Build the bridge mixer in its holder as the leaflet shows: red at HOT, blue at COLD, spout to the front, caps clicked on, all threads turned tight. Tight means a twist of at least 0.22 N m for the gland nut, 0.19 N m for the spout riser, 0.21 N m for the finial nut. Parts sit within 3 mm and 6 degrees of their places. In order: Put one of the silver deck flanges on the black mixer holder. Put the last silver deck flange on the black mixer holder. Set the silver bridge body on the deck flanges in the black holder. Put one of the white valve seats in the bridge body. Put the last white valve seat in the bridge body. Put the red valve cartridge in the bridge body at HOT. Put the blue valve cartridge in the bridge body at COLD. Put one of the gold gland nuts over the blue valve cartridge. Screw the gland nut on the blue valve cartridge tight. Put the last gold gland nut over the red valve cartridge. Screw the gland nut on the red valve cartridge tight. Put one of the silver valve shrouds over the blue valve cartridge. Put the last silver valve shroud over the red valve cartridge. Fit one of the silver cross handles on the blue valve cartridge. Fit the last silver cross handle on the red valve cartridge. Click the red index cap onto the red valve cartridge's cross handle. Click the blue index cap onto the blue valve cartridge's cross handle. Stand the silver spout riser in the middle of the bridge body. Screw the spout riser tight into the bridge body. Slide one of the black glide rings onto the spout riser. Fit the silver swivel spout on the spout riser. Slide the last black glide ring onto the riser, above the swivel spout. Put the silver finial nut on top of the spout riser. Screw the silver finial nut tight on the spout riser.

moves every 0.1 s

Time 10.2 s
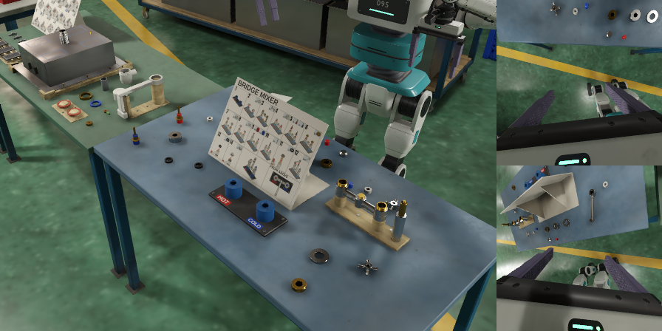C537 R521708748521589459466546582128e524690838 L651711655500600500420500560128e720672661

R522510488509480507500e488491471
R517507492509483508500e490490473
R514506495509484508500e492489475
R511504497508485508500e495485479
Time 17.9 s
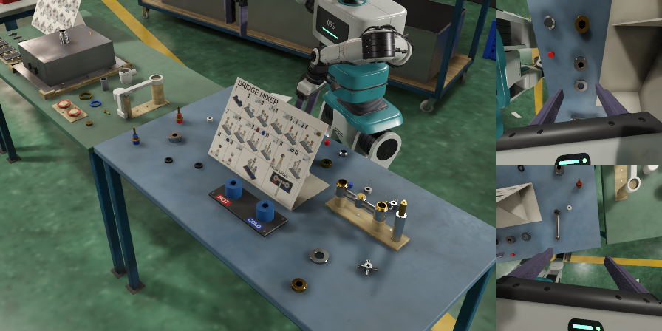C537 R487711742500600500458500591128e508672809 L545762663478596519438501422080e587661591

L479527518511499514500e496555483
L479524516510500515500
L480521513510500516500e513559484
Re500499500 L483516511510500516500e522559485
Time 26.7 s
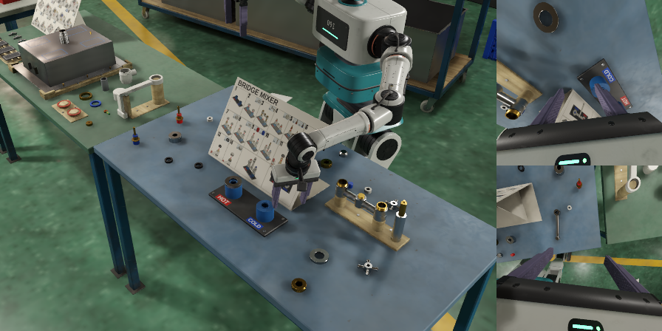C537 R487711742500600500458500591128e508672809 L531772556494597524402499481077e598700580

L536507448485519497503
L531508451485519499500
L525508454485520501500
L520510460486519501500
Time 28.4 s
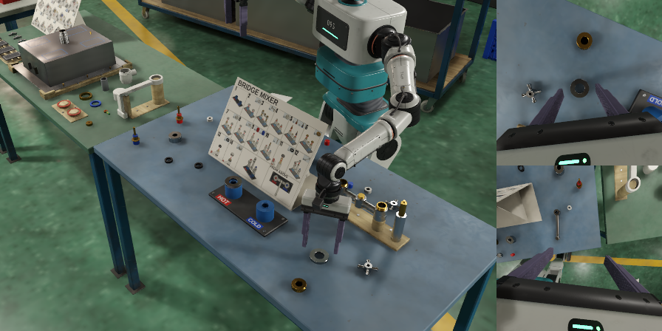C537 R487711742500600500458500591128e508672809 L550783522496599488405500531080e609701578

L500515500
L499518500
L499516499
L500512499500500500464
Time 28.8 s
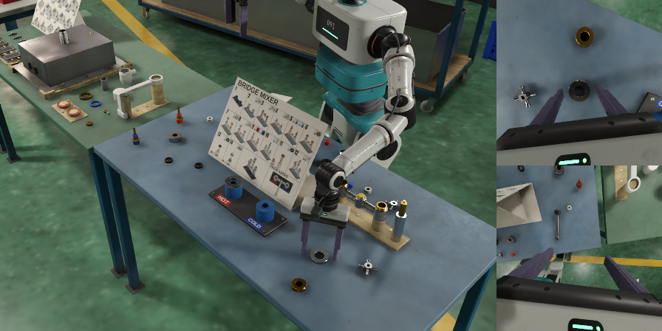C537 R487711742500600500458500591128e508672809 L550790522496599488405500531080e607704579

L500506500
L500503500
hold
hold
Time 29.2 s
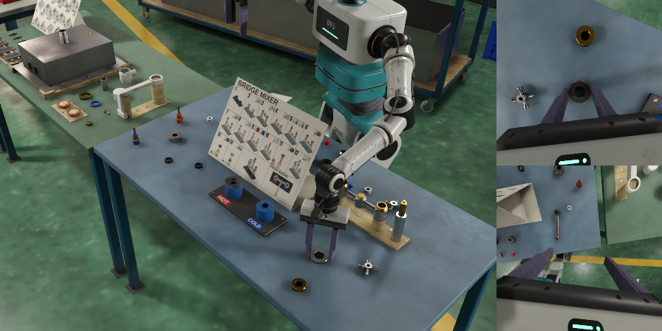C537 R487711742500600500458500591128e508672809 L550792522496599488405500530054e606705579

hold
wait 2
L497490504500502500500
L492480509500504500500
L483474518500508500500
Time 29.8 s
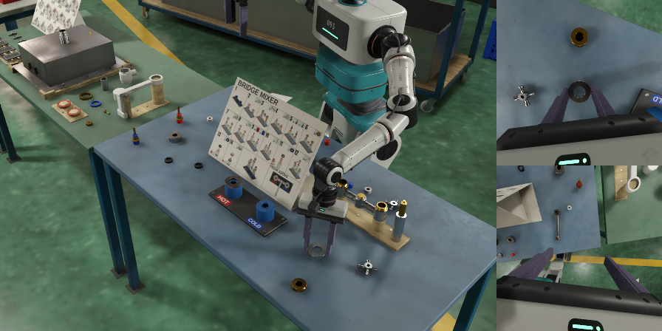C537 R487711742500600500458500591128e508672809 L547786525495599488406500535054e608703578

L473473528500512500500
L467475534500513499500
L464478538501512500500
L462481540501512500500
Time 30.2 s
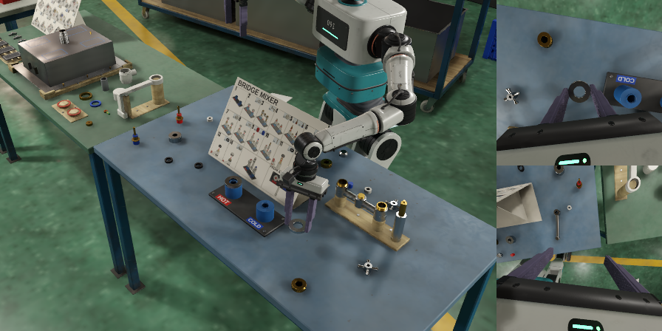C537 R487711742500600500458500591128e508672809 L533775540493599489415500552054e606699578

L461483540500512500500
L462487539500512500500e478494505
L464490538501512500500e475494506
L470496532501512500500
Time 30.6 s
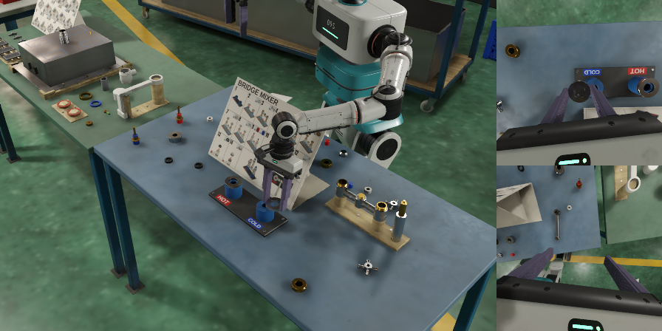C537 R487711742500600500458500591128e508672809 L516770557492599491426500567054e596697580

L477501524500511500500
L486507515500508500500
L493511508
L497510503500501501500
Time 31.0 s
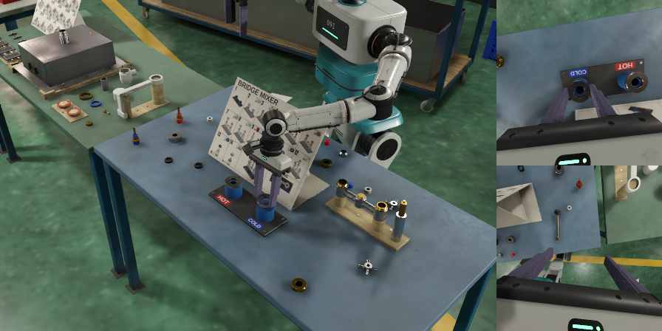C537 R487711742500600500458500591128e508672809 L511774563491599492432500574054e590698582

L499506501
L500503500
hold
hold
hold
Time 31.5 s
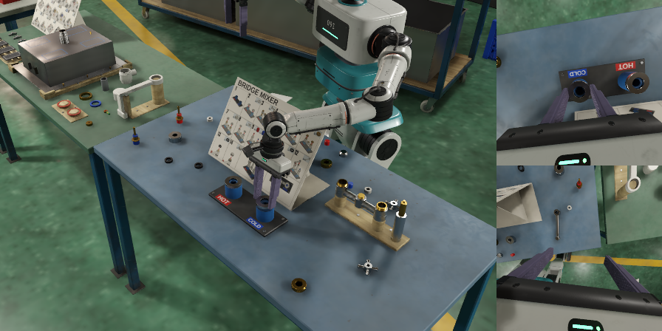C537 R487711742500600500458500591128e508672809 L511775563491599491433500574054e591699582

L501501501
L501503501
L501507500
L501509500
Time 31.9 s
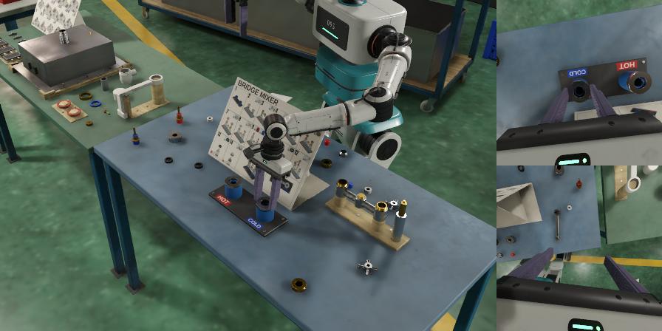C537 R487711742500600500458500591128e508672809 L511777564491599492433500574054e591699582

L500507500
hold
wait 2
L500502500500500500514
L500500500
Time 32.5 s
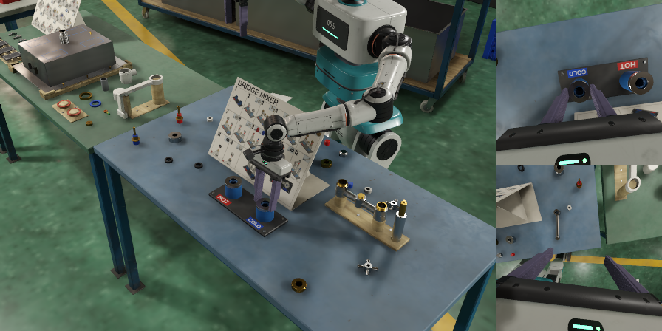C537 R487711742500600500458500591128e508672809 L511778563491599491433500574054e591700582

L503492500
L507484500501497499500
L515483500501488499500
L524487501501479499500
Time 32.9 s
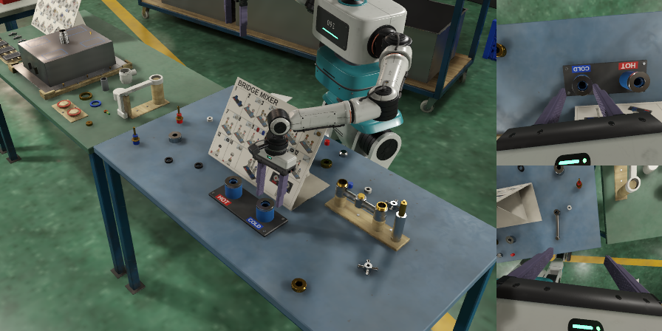C537 R487711742500600500458500591128e508672809 L516772564493599491424500565068e594698581

L538488501502472499500
L550488501503468499495
L558489501503467499500
L562490502503467499493
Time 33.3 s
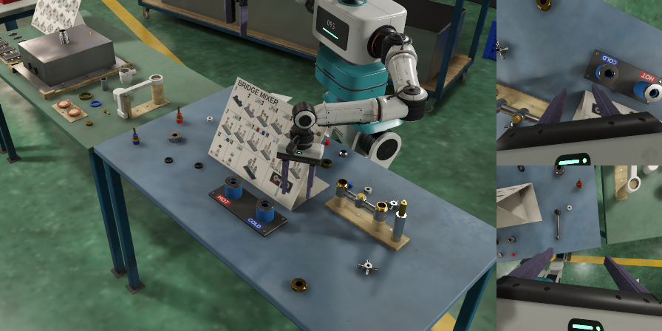C537 R487711742500600500458500591128e508672809 L539767564497600492402499522061e612695577

L564492502504468499500
L564494502504469499500
L564495503504468499500
L561495503503467500500
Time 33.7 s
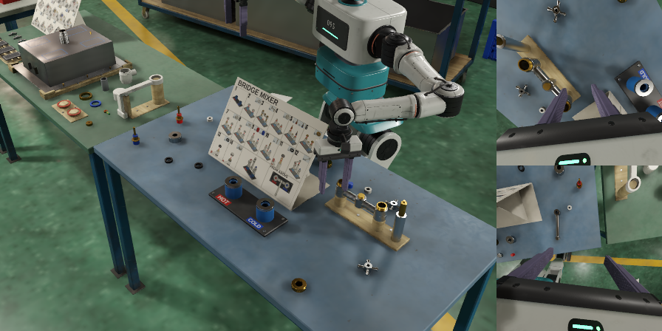C537 R487711742500600500458500591128e508672809 L566764565500600496404499473061e637693579

L553496502503468500500
L544497502503470500497
L532499501503475500500
L522500501502482500500
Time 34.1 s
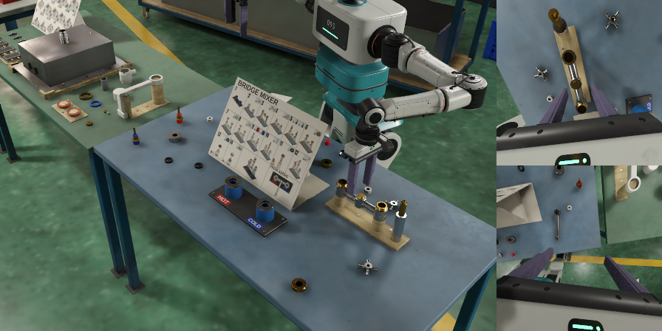C537 R487711742500600500458500591128e508672809 L584763565500600500423500437058e655691586

L511501501501491500500
L503503500
hold
L500502500
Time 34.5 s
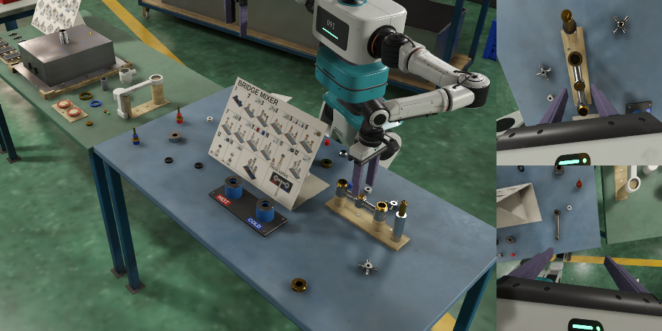C537 R487711742500600500458500591128e508672809 L585764565500600500426500433058e657691587

hold
hold
hold
L500507499
L500514499
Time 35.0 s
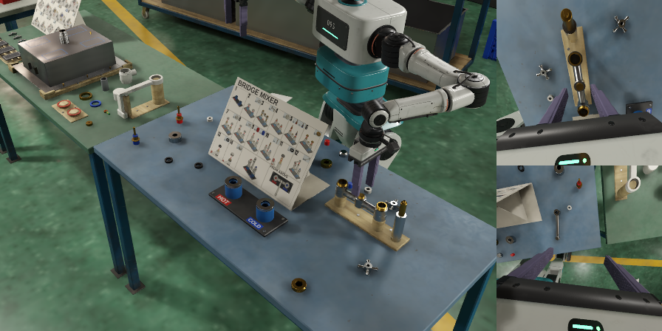C537 R487711742500600500458500591128e508672809 L585765565500600500426500433058e657691587

L500521499
L499524499
L499522500
L499516499500499500464
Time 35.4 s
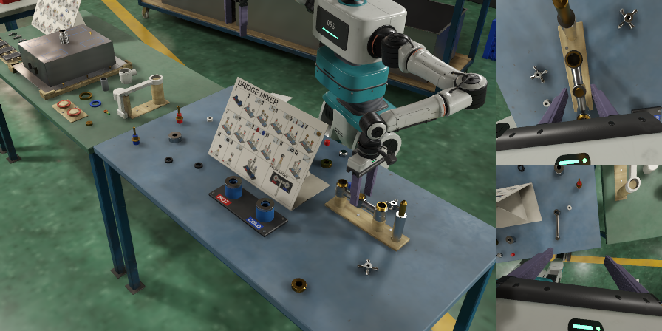C537 R487711742500600500458500591128e508672809 L585775565500600500426500433058e655691586

L500509499
L500503500
hold
hold
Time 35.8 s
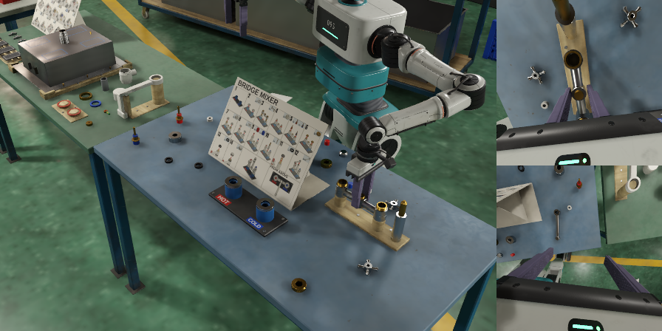C537 R487711742500600500458500591128e508672809 L585777565500600500426500432034e655691586

L500500500
hold
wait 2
L500489500
L500477500e506502503
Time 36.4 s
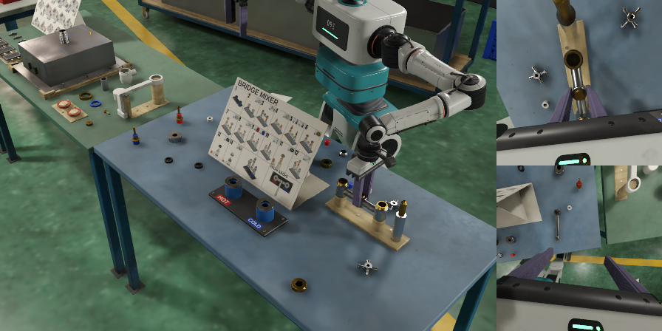C537 R487711742500600500458500591128e508672809 L585775565500600500426501432034e655691586

L499466500e506501502
L497461500e502500500
L486460498
L474464496
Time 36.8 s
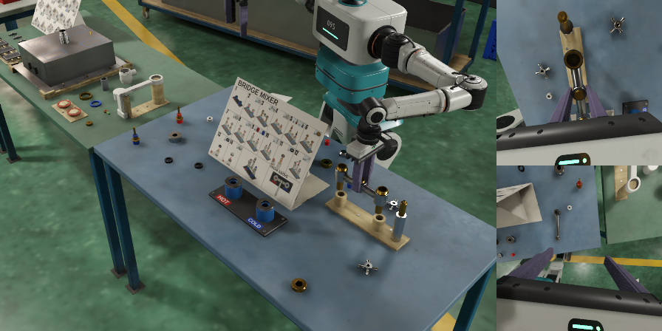C537 R487711742500600500458500591128e508672808 L582759564500600500426501432034e655692586

L456470494
L442478495
Re500499500 L435485498e440497483
L435489500e440495489
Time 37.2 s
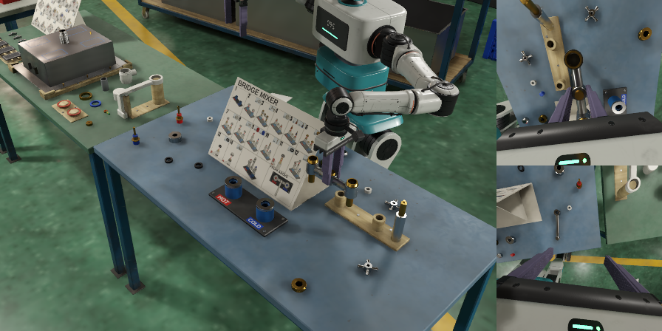C537 R487711742500600500458500591128e508672809 L557752563501600501426502432034e633692578

L435492503e440496495
L435497508e438499500
L435500512e440500506
L436502515e441500511
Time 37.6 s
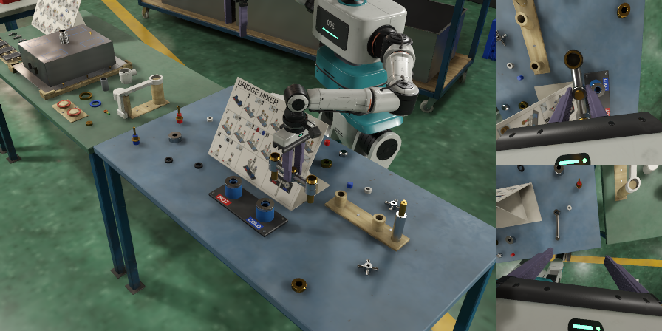C537 R487711742500600500458500591128e508672809 L528752567501600501426501432034e605691578

L438504518e442501517
L441507521e444501522
L450509520499500501500e453502522
L461509517e464503520
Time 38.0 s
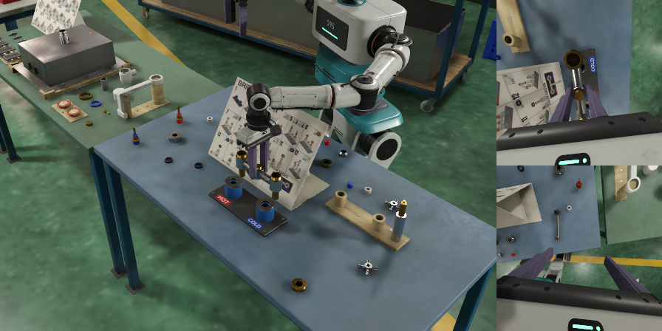C537 R487711742500600500458500591128e508672809 L504756575501600501427501432034e580692587

L476511511e479503514
L487511505
L495507501
L499503500
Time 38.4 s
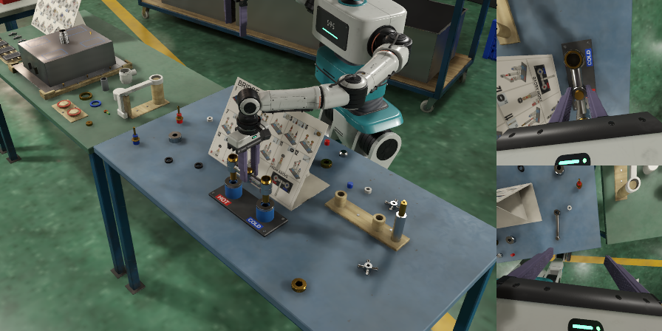C537 R487711742500600500458500591128e508672809 L499762578500600500426500432034e573694592

L500500500
hold
hold
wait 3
L501495501
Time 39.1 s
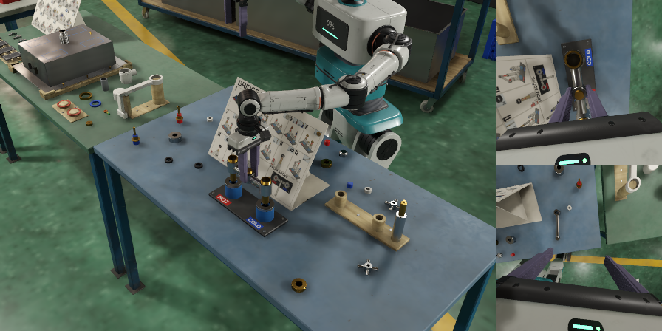C537 R487711742500600500458500591128e508672809 L499762578500600500426500432034e573695592

hold
hold
hold
L500498501
L500500501
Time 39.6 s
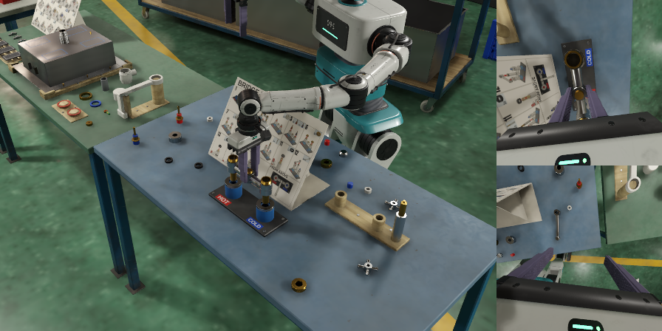C537 R487711742500600500458500591128e508672809 L499763578500600500426500432034e573694591

L500503501
L500506501
L500511501
L500514500
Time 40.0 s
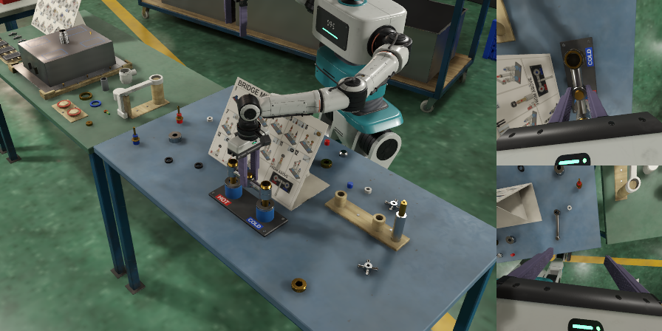C537 R487711742500600500458500591128e508672809 L499768578500600500426500432034e573696592

L500515500
L500514501
L501510501
L500504500
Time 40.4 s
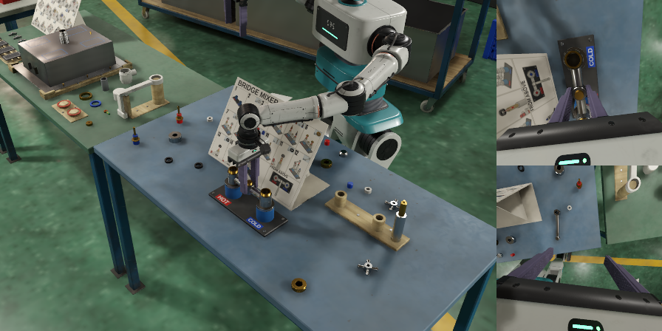C537 R487711742500600500458500591128e508672809 L499774578500600500426500432034e573700592

L500500500
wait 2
L500501500500500500514
L500498500
L500489500
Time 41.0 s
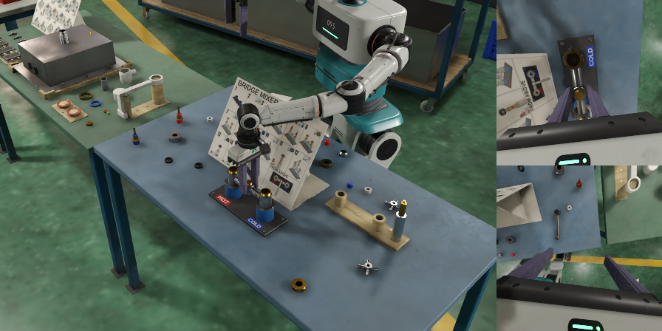C537 R487711742500600500458500591128e508672809 L499774578500600500426500432048e572700593

L502480500
L506475498
L513475496
L528476492500502500500
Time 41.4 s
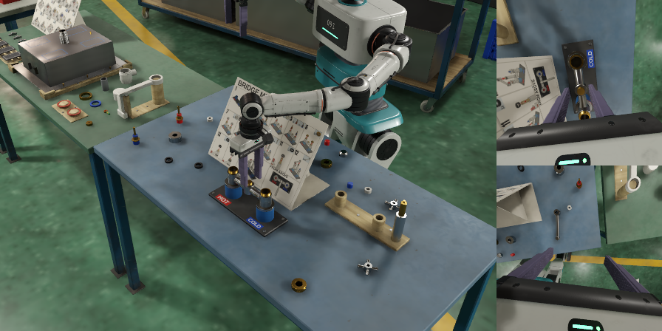C537 R487711742500600500458500591128e508672809 L502764577500600500426500432048e576695590

L542478489500503500500
L553480488500503500500
L558483490501503500500
L561486494501503499500
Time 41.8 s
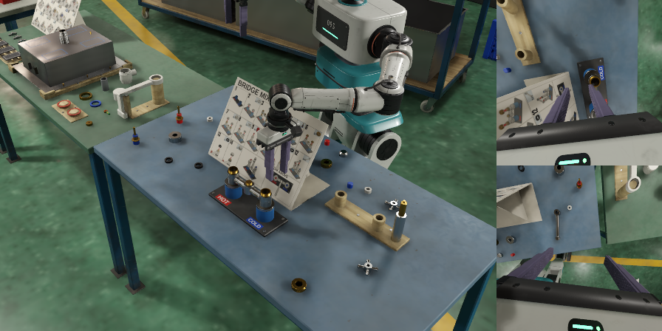C537 R487711742500600500458500591128e508672809 L523755572499600499423499436048e599692579

L562488498501503499500
L562491503501503499500
L562493507501503499500
L562497512
